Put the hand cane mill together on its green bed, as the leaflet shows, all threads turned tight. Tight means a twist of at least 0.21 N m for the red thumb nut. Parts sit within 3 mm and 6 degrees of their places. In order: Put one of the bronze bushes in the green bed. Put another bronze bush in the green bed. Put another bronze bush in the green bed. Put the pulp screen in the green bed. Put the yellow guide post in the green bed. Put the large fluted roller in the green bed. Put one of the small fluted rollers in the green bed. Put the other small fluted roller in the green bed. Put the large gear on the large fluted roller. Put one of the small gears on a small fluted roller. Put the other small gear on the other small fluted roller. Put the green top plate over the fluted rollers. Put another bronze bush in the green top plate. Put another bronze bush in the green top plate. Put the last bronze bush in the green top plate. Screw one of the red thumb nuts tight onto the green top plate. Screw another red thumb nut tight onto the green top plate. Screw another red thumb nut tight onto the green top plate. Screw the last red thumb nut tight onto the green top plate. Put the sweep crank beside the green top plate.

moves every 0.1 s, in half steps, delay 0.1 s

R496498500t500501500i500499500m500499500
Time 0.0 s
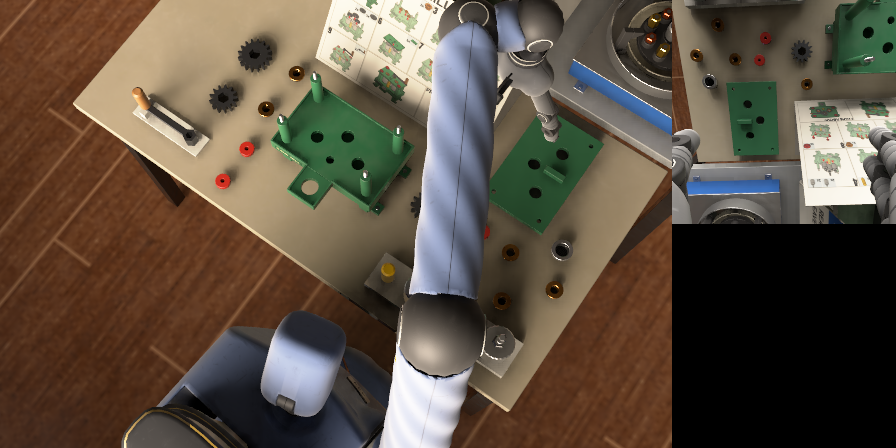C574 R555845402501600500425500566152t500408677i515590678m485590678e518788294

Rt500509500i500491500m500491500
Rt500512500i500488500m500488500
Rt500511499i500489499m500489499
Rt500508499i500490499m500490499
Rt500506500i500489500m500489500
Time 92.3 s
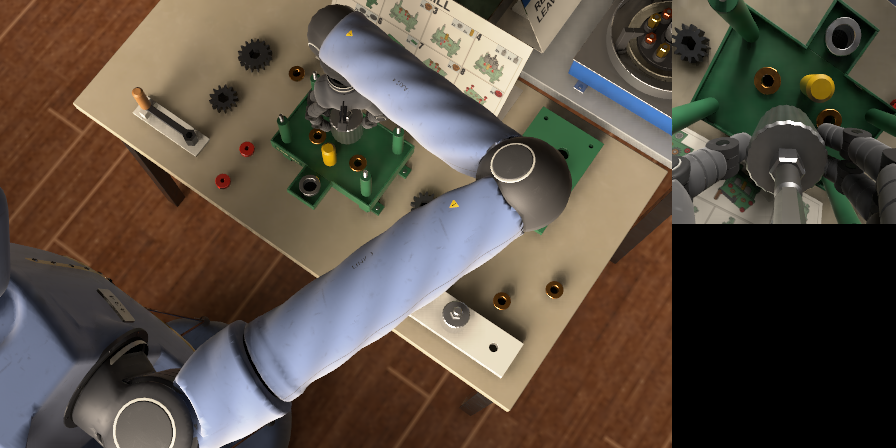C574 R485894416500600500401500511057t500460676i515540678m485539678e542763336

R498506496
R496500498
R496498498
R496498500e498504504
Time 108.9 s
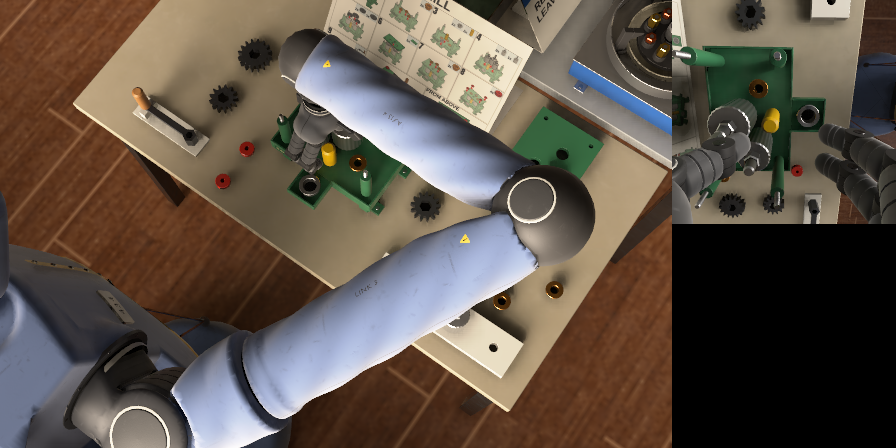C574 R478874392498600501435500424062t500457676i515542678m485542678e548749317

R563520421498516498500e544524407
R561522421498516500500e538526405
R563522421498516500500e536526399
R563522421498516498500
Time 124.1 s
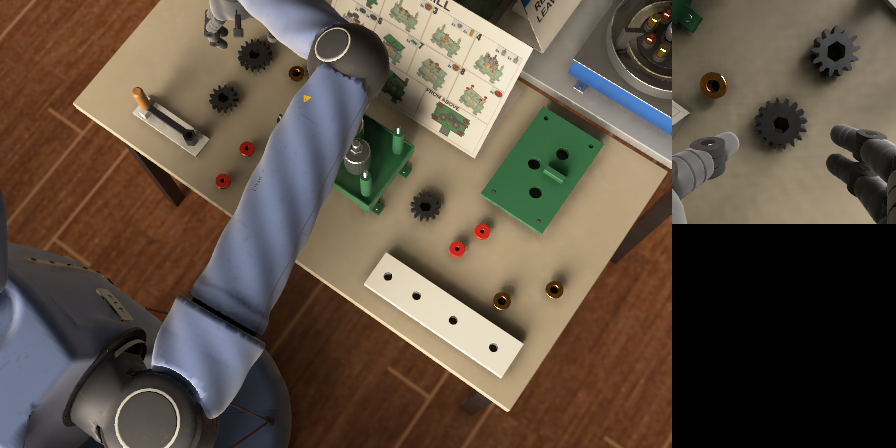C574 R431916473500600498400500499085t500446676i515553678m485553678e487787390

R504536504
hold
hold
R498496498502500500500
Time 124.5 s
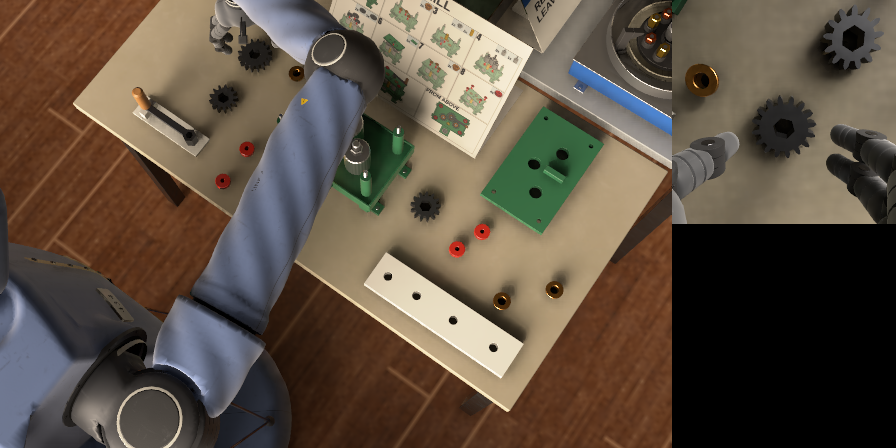C574 R432923475500600499400500499085t500446676i515553678m485553678e486793391

hold
hold
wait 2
R500500498
hold
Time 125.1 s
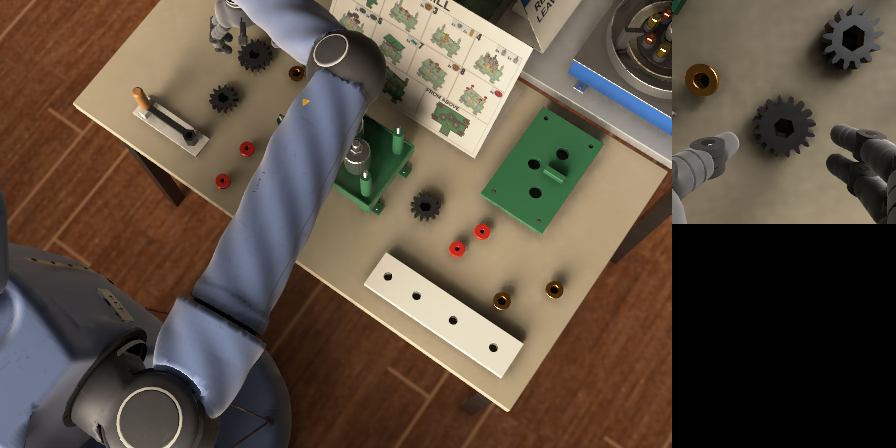C574 R432922474500600500400500499085t500446676i515553678m485553678e486793391

hold
hold
R498514496
R498532494
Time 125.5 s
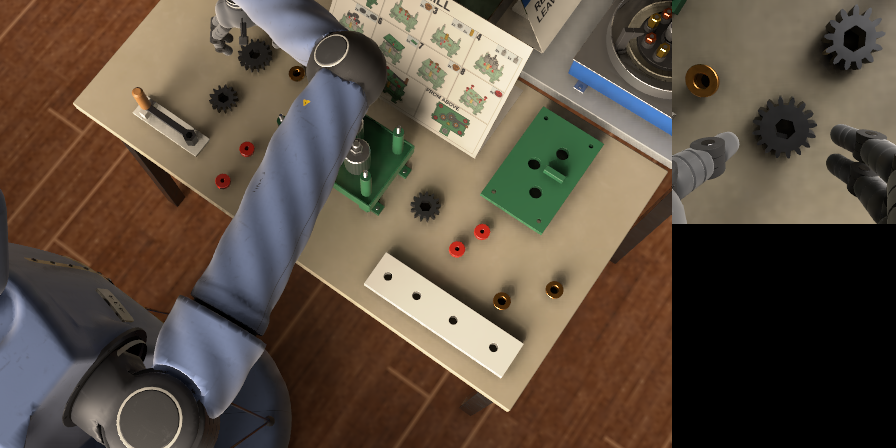C574 R432924474500600500400500499085t500446676i515553678m485553678e487794391

R498542494
R500538496
R498530496
R498518498
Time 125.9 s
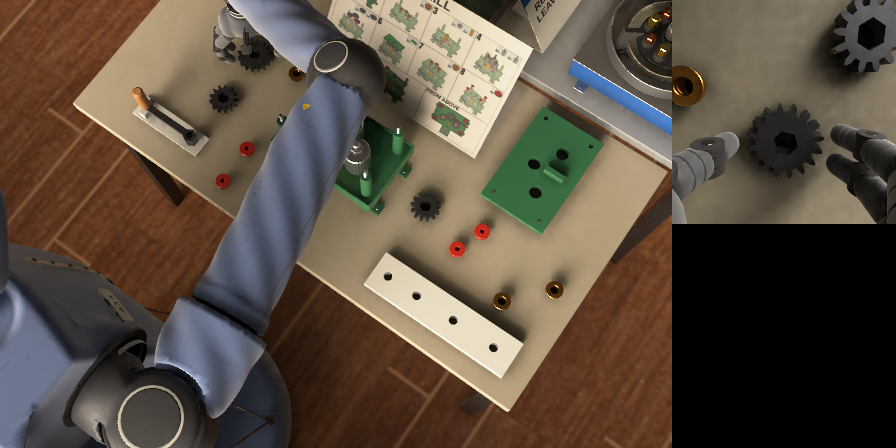C574 R432932473500600500400500499085t500446676i515553678m485553678e486800391

hold
hold
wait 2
Rt500509500i500492500m500491500
R498498500t500512500i500488500m500488500
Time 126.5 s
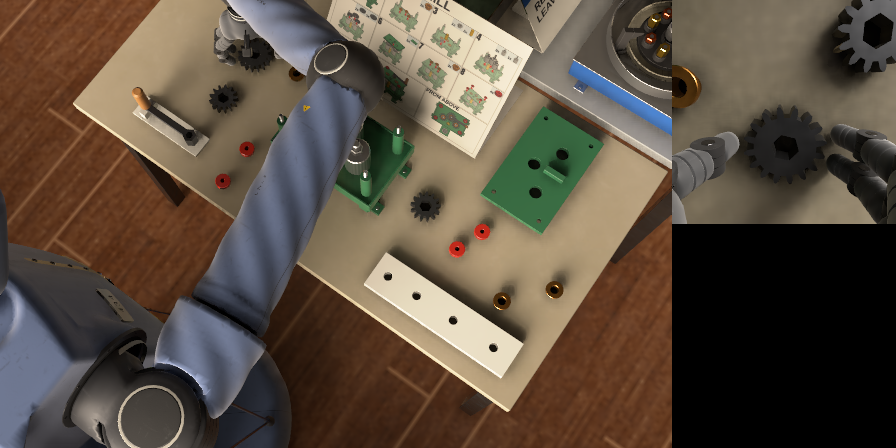C574 R432933473500600500400500499085t500446676i515553678m485553678e486801391

Rt500512500i500488500m500488500
R498498498t500503500i500498500m500498500
R498498498t500509499i500493499m500495499
Rt500517497i500487498m500490498
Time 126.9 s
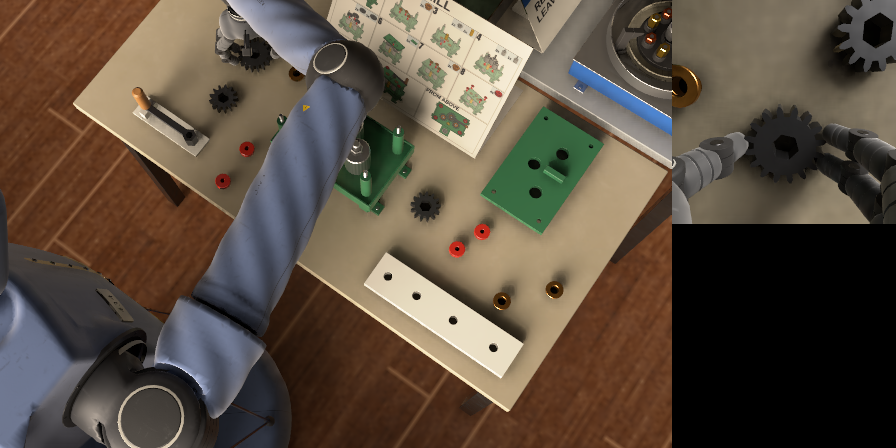C574 R432933473500600500400500499068t500454676i515546678m485544678e486801391

Rt500519496i500485498m500487498
Rt500521496i500482497m500485498
Rm500485498
Ri500482497
hold
R498496500
R498486500
R500472498
R504450494e508464498
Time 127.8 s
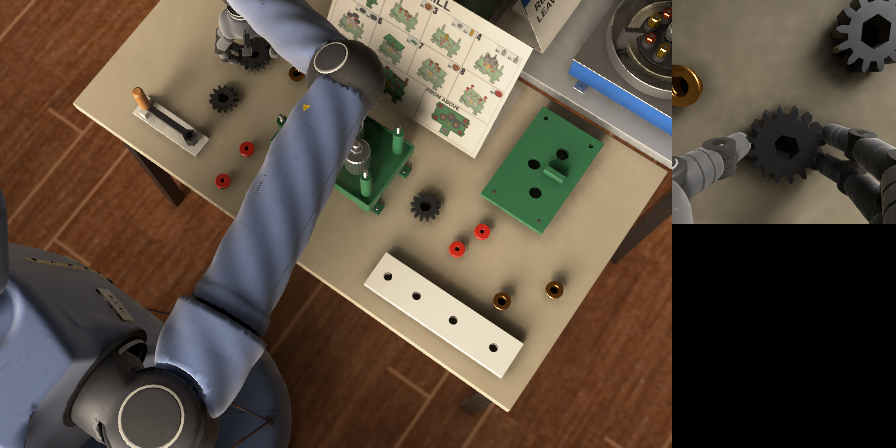C574 R432932474500600500400500499064t500457676i515544678m485542678e486800391

R508430490e516450494
R518412482
R528406472500494500500
R535402469500476500500
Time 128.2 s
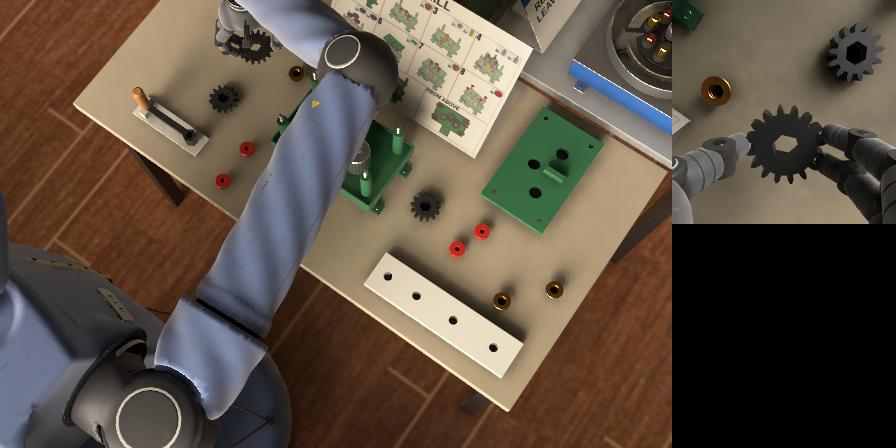C574 R436914470500600501400500497064t500457676i515544678m485542678e494787387

R535404467498458500500
R535402467498446500500
R535404467498442500500e531412465
R535406465500440500500e527410462
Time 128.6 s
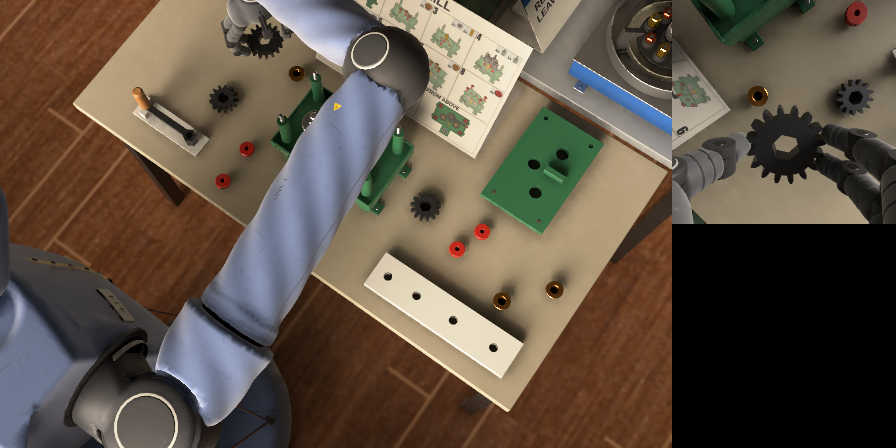C574 R444895462500600501408501462064t500457676i515544678m485542678e502768379

R539408461498438500500
R545416453498438500500
R551428445498440500500
R555444435498442500500
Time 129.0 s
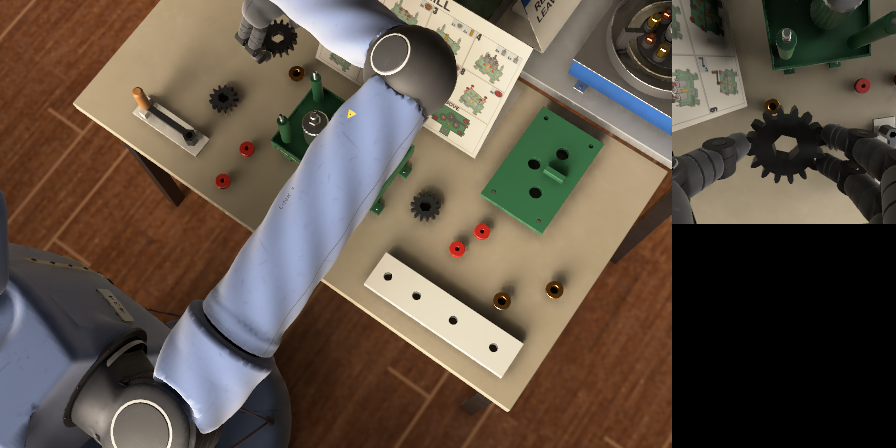C574 R454877452501600501434501425064t500457676i515544678m485542678e510751367

R559456429498446500500e549450433
R563472423498462502500e555462429
R563482421498482502500e559478427
R563488421500494500500e559490427
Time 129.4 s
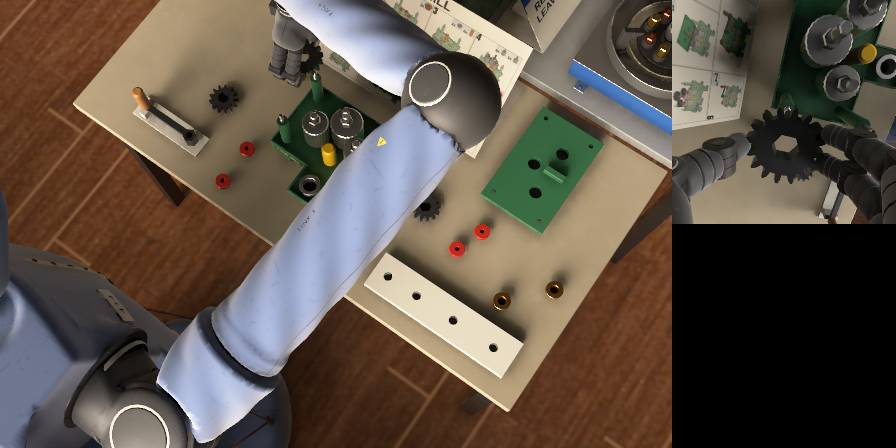C574 R466872438500600501457500409064t500457676i515544678m485542678e519743356

R561492419e557494425
R559496423e553500429
R553502429e547504435
R537514449e531508459
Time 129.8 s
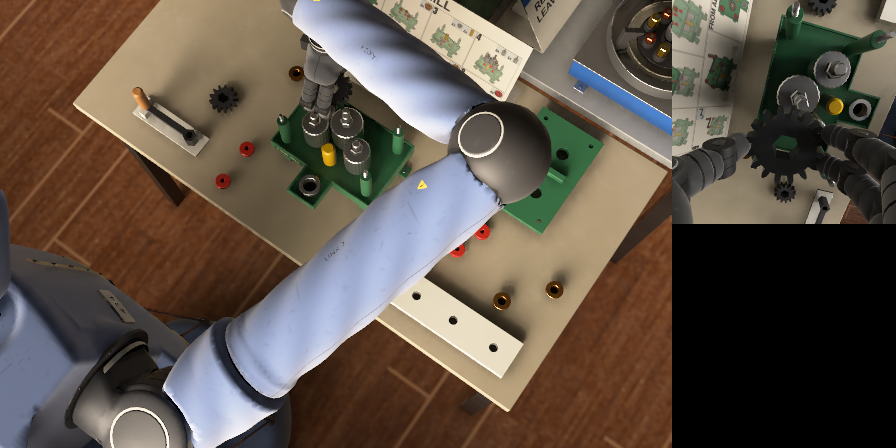C574 R480871421500600501459501409064t500457676i515544678m485542678e532740338

R520520472e518516482
R504514490
hold
hold
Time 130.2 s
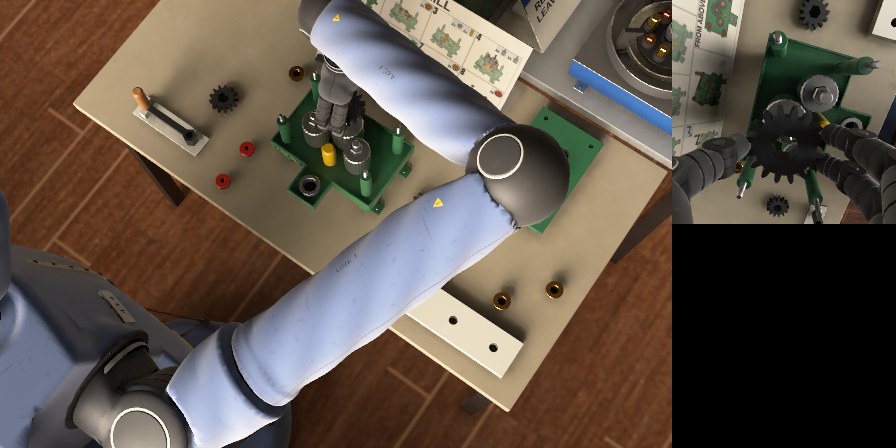C574 R484875416500600501459500409064t500457676i515544678m485542678e537742332

hold
hold
hold
R498508500500502500500
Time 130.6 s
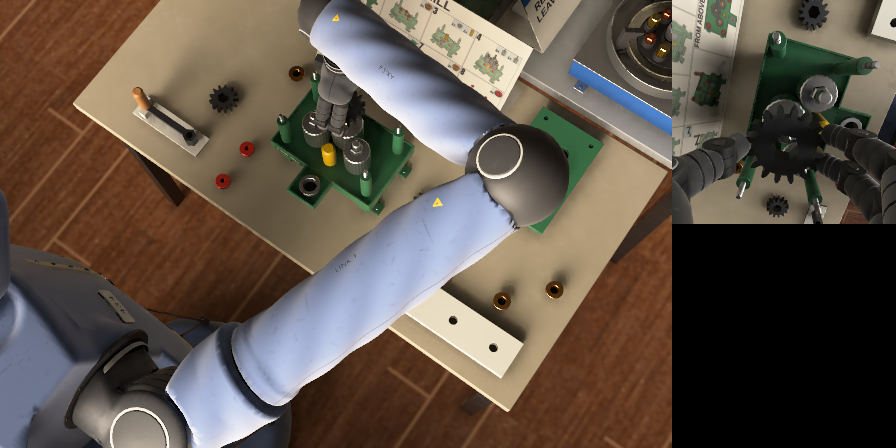C574 R484875416500600501459500409064t500457676i515544678m485542678e537742332

R498522500
R498528500500502500500
R498526500
R496526500
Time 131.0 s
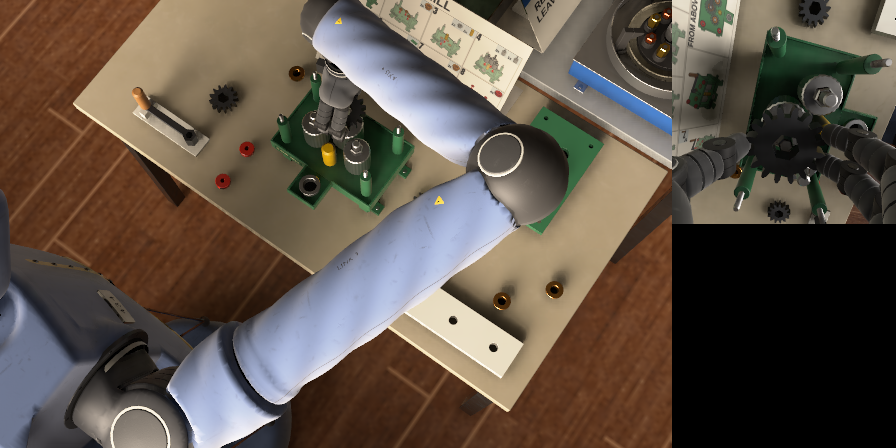C574 R485881416500600500457500410064t500457676i515544678m485542678e538747334

R496524500
R498522500
R498518498e500510506
R496512498e498506506
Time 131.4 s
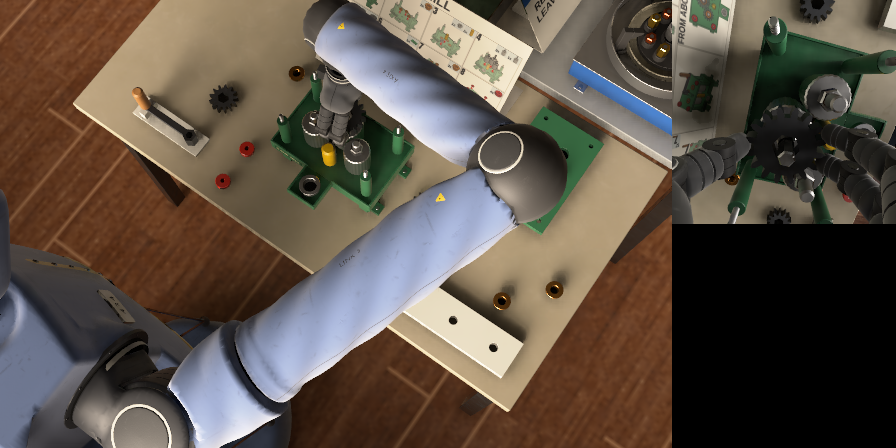C574 R485887416500600500457500410064t500457676i515544678m485542678e538750336

R496504500e502510502
R496504500e502512504
R498504500
hold
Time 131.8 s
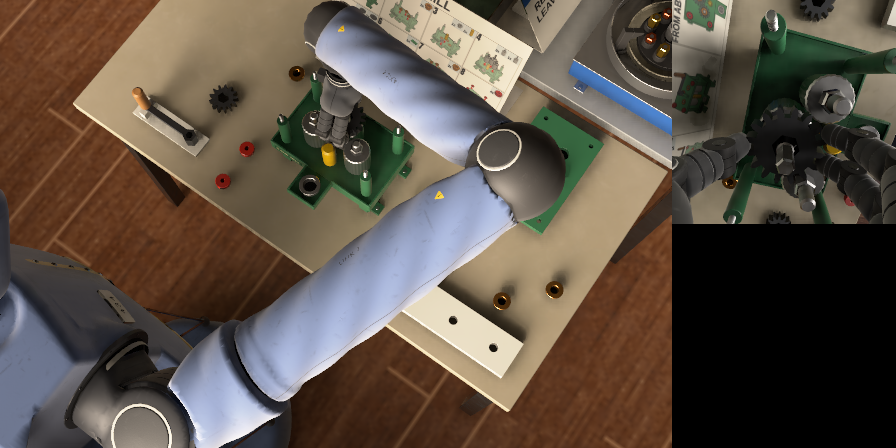C574 R484889416500600500457500410064t500457676i515544678m485542678e538751336

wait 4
R496494500
hold
hold
hold
